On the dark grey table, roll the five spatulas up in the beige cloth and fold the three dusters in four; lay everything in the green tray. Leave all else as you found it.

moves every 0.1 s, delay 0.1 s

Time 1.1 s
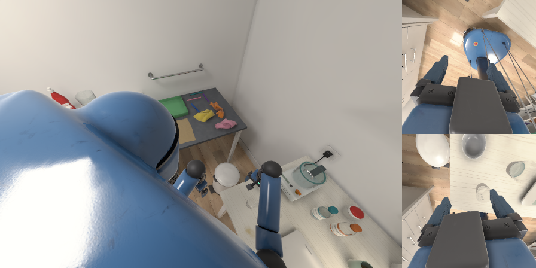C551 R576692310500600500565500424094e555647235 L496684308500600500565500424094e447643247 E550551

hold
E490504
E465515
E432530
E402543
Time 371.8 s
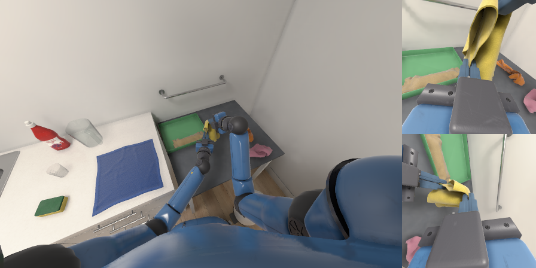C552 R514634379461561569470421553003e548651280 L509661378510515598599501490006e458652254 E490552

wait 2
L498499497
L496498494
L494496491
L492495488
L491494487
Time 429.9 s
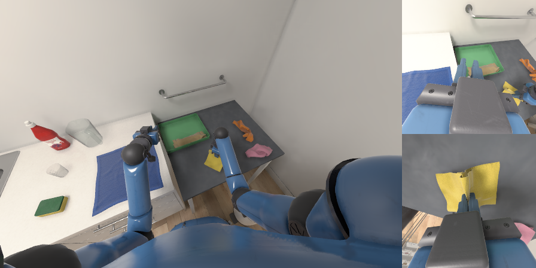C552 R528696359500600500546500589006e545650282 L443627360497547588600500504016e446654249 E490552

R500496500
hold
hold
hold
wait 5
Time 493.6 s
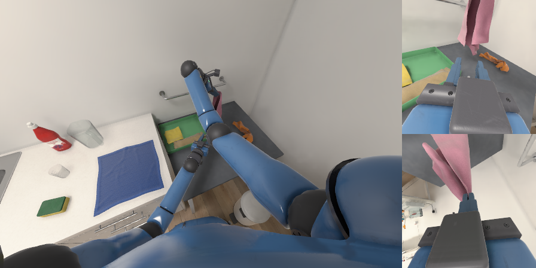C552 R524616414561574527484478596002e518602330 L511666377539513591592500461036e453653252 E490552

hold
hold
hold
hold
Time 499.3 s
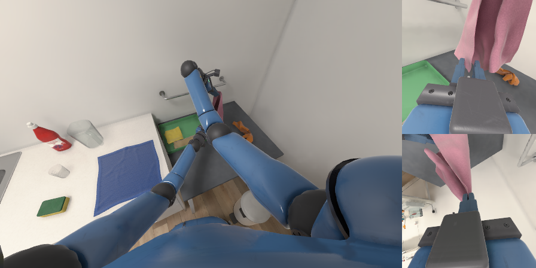C552 R524616414561574527484478596002e519602330 L519667408546510588588500453022e464638284 E490552

L500499500500500500496
hold
L500499500500500500496
hold
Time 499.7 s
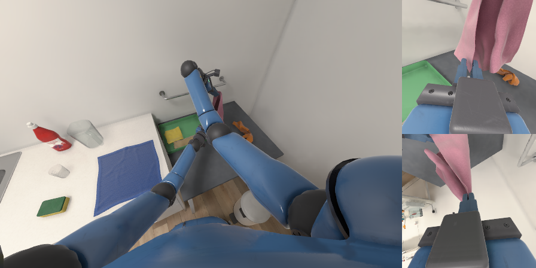C552 R524616414561574527484478596002e519602330 L519667408546511588588500453014e464638284 E490552

L500500500500500500497
hold
L500500499500500500497
hold
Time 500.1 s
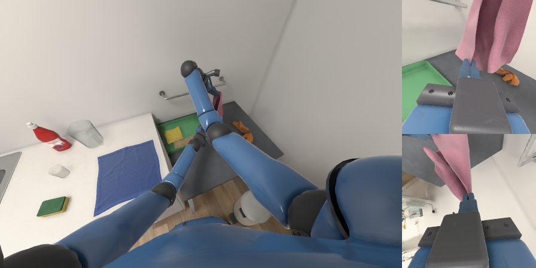C552 R524616414561574527484478596002e519602330 L519667408546511588588500453004e464638284 E490552

hold
L500499500
hold
L499499500501500500505
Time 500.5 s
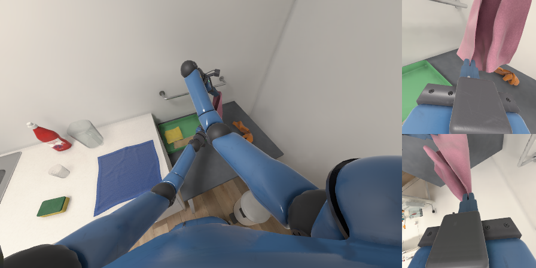C552 R524616414561574527484478596002e519602330 L519667408546511588588500453002e464638284 E490552

hold
L500500500500500500500
hold
hold
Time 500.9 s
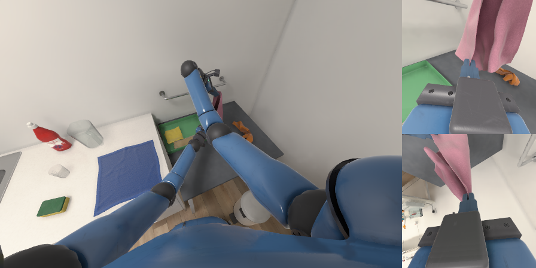C552 R524616414561574527484478596002e519602330 L518667408546510588588500453002e464638284 E490552

hold
L500499499
hold
hold
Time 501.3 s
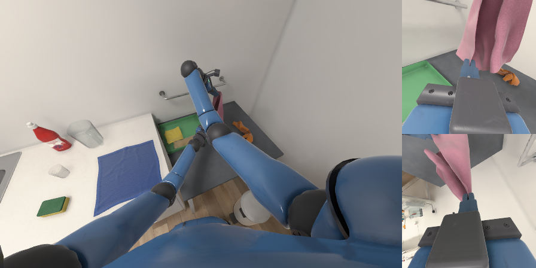C552 R524616414561574527484478596002e519602330 L518667408546510588588500453002e464638284 E490552

hold
hold
hold
hold
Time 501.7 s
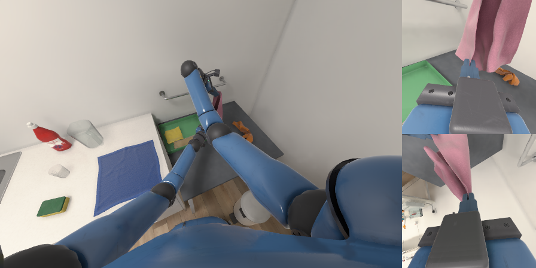C552 R524616414561574527484478596002e519602330 L518667408546510588588500453002e464638284 E490552

hold
R501500500500500501500
L499499499499500501500
R501500500500500501500 L498499499499501502500
R501500500500499501500 L498499499
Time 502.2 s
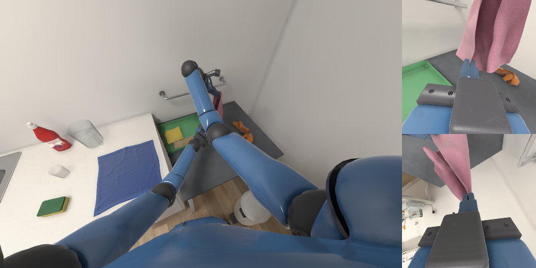C552 R525616414561575527484478596002e519602330 L518667407546511588588501453002e464639284 E490552

R501500500500499502500 L498498499499500501500
L498499499499500502500
R501499500500499501500 L498499499
R501499500500499501500 L498498498500500501500
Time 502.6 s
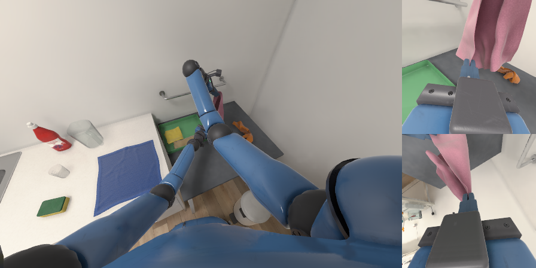C552 R525617414559576528483477596002e520603330 L517667407547513587588502453002e463639283 E490552

R501500501500499502500 L498498498499501502500
R501500501500499502500 L497498498498501503500
R502500500500499502500 L496498498499500503500
R502500500500499502500 L496498498499500503500
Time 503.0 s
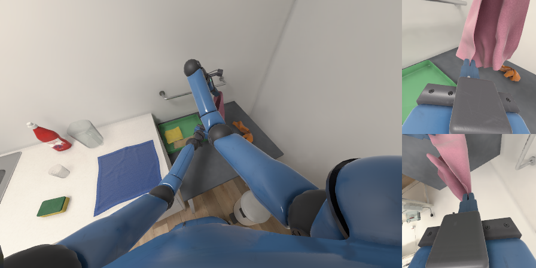C552 R525617415556577529482477596002e520604330 L516666407547516587587504452002e462640282 E490552

R502500501500498503500 L495497497498501504500
R502500502500496505500 L492496496497502505500
R504501502500495507500 L489496494496502508500
R505503502500495508500 L487494493495502511500
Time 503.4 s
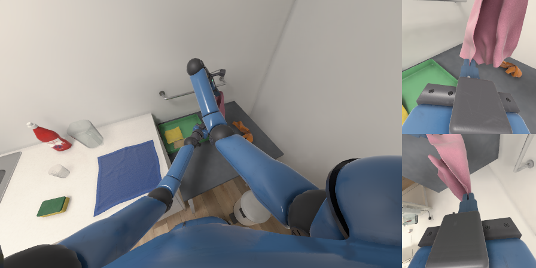C552 R526617415551580532479476595002e522605330 L514665405547521586586508450002e461642280 E490552

R505503502501494509500 L485492492495502511500
R505504502501493509500 L485492492495502511500
R505505501500493509500 L486492491495502512500
R505505499500494509500 L486492491494502512500
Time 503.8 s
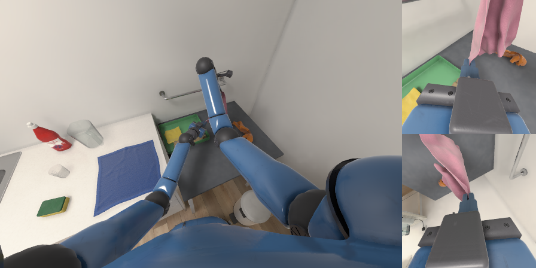C552 R528618416537586537474472592002e528609329 L507662402545535582583518447002e458644277 E490552

R504506498500494510500 L486492490494502511500
R503507497500494510500 L486492490495503511500
R503508496501493509500 L487492489495503511500
R503508496501493509500 L487491488494502511500
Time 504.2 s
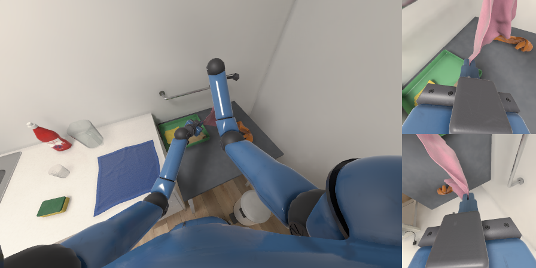C552 R530621416520590539470468590002e534614328 L501659398540549577577527442002e457644277 E490552

R503509494500493509500 L488491487494502512500
R503510493500494509500 L488492486495503512500
R502511491501494509500 L489492486495503511500
R501512490501493510500 L489491485494502511500
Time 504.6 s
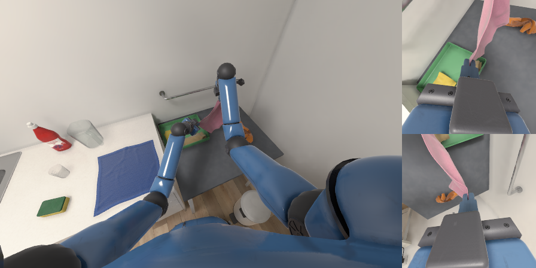C552 R531625413504591541465462586002e540619325 L495655392533562571569535437002e457644277 E490552

R501512490501493510500 L489491485494502511500
R501512489500493509500 L490492484494502511500
R501513487500494509500 L490492484495502511500
R500514486501494509500 L490491484495503512500
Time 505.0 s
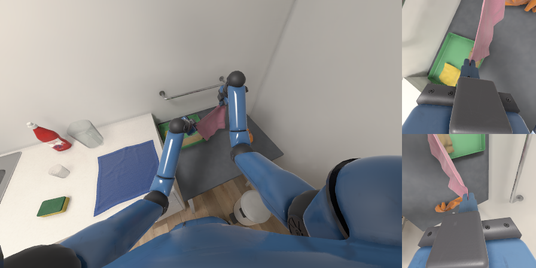C552 R532631409486590541463457582002e546626321 L490652385524573564561540431002e457643278 E490552

R499514485501493509500 L490491483494503512500
R499514485500493509500 L491491482494502511500
R499515484500493509500 L492492482494502511500
R499515484501494509500 L493492483494502511500
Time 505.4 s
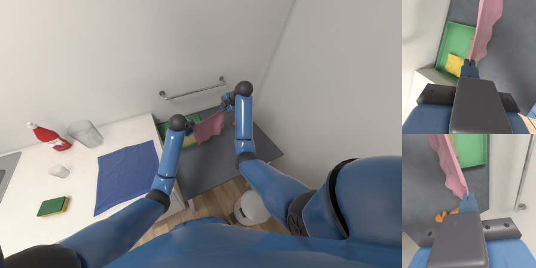C552 R531637402470587540461451578002e551633314 L486648378513581557550544426002e459642279 E490552

R499512487501495508500 L494493486496502509500
R500509491501496505500 L495494490497501507500
R500504495500498502500 L497497495
L498499498499500501500
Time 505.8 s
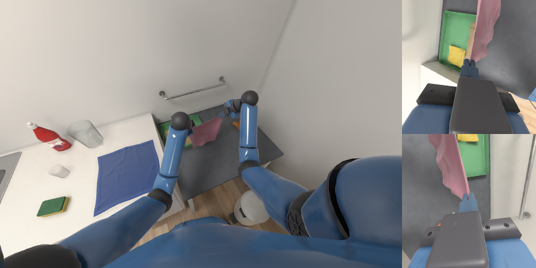C552 R531643396457582537461445574002e554638307 L484645372503586551542545422002e461641280 E490552

R501500501
hold
hold
hold
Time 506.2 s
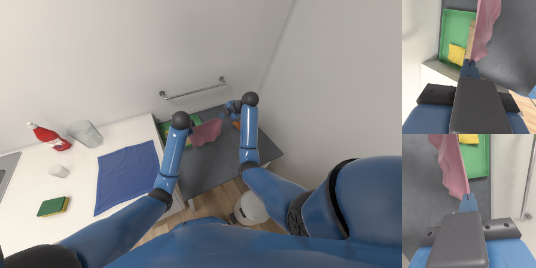C552 R531643396456582537461446574002e554638307 L483644371502586551542545421002e461641281 E490552

hold
hold
hold
hold
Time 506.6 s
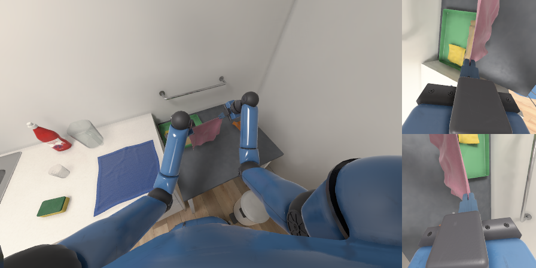C552 R531643396456582537461446574002e554638307 L483644371502586551542545421002e461641281 E490552

hold
hold
hold
hold
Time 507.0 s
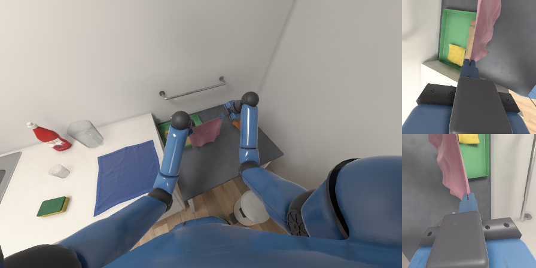C552 R531643396456582537461446574002e554638307 L483644371502586551542545421002e461641281 E490552

hold
hold
hold
hold
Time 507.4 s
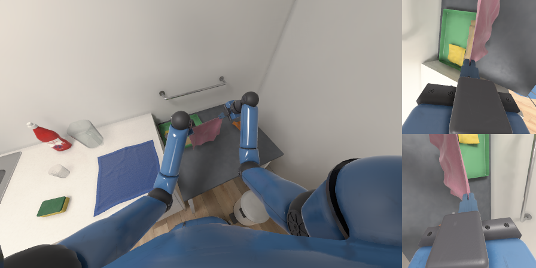C552 R531643396456582537461446574002e554638307 L483644371502586551542545421002e461641281 E490552

hold
hold
hold
hold
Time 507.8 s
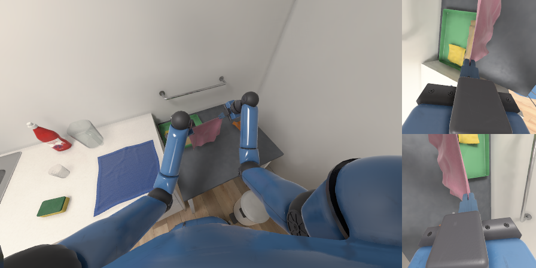C552 R531643396456582537461446574002e554638307 L483644371502586551542545421002e461641281 E490552

hold
hold
hold
hold
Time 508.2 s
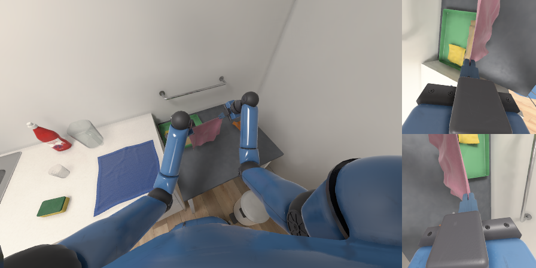C552 R531643396456582537461446574002e554638307 L483644371502586551542545421002e461641281 E490552

hold
R501504501500500500500 L499505500499499501500
R501510500499500500500 L499511499
R501516499498499501500 L499516498498499502500
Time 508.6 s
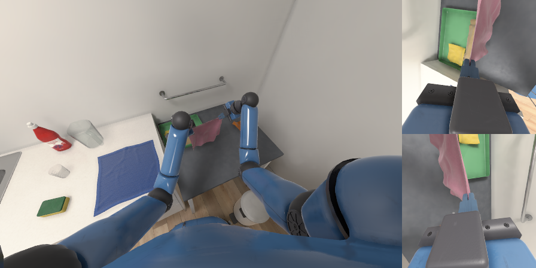C552 R530645396455582536461446574002e554638307 L483646371501587550542545421002e461641281 E490552

R501519498497498501500 L499519497497498503500
R503519495497499501500 L501519494498497503500
R506517492497499501500 L504517490498498503500
R508514488497498501500 L506514486498499503500
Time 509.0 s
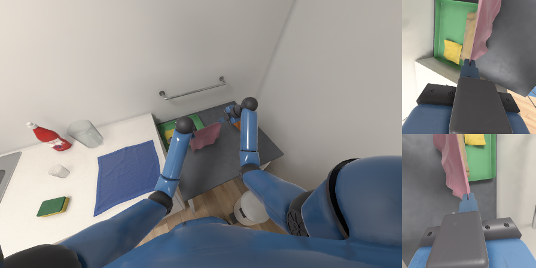C552 R531653394452582531460448576002e555640304 L484654369497588547542544421002e461643278 E490552

R509512484 L507512483499499502500
R510510483499500500500 L509511482500499501500
R510509483 L509510482
R510510483 L509510482
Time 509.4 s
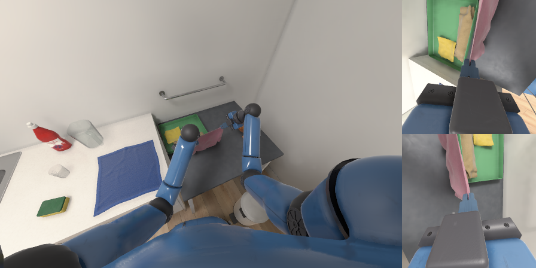C552 R534658387450582528460450577002e556643299 L487659362494589546542544421002e462645272 E490552

R510511483 L508511483
R510512484 L508512484
R510513485 L508513484
R510513485 L509514484
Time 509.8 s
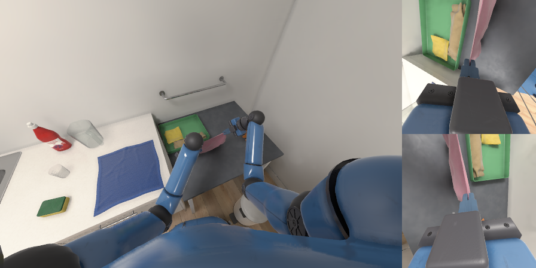C552 R538663380450582528460450577002e557646292 L491663355494589546542544421002e462648266 E490552

R509513485 L508514484
R509513485 L508514483
R510513485 L508513484
R510513485 L508513484
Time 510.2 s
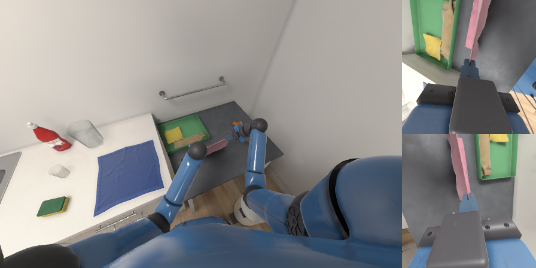C552 R542669373450582528460450577002e557649284 L495669348494589546542544421002e460650260 E490552

R509513485 L508514484
R509513486 L508515484
R509514486 L508515485
R509514486 L508515485
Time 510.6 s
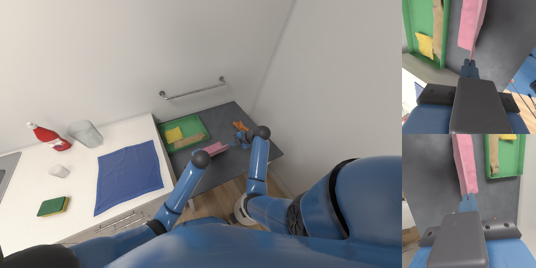C552 R546675366450582528460450577002e557652277 L498675341494589546542544421002e459652254 E490552

R509514486 L508515484
R509514485 L508515484
R508513486 L507514485
R507510489 L505512487
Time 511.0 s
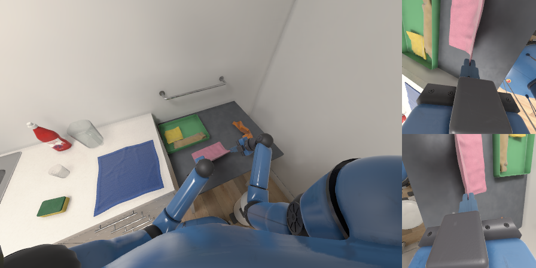C552 R549681360450582528460450577002e556653270 L502681335494589546542544421002e457653250 E490552

R505507492 L504508491
R503504496 L502505495
hold
hold
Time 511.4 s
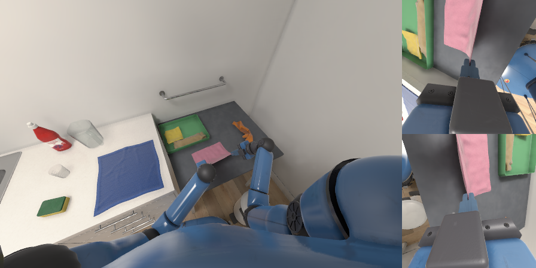C552 R551684357451582528460450577002e556654266 L503684332494589546542544421002e456653247 E490552

hold
R499500505498500498500 L498501504498500500500
R498502510496501496500 L496502509496500498500
R496503515493501494500 L494504515494500497500
R494503519491501493500 L493505520492501497500
